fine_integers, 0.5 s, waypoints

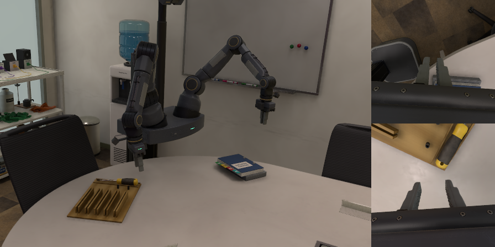R 315 -473 110, 8 14 -99, -91 42 -1, 44. L 485 305 200, 0 0 -100, 95 -30 0, 12. Base. Camera 1500 -1588 836, -61 73 -30, 76 65 5
31501,-47323,11032,-16234,25228,1127,4406,48517,30455,20048,25366,18527,54,1192,0,0,0

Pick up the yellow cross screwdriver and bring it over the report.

23067,-51599,9599,-9323,29997,20,4406,48519,30449,20046,25427,18580,162,1192,17,10,0
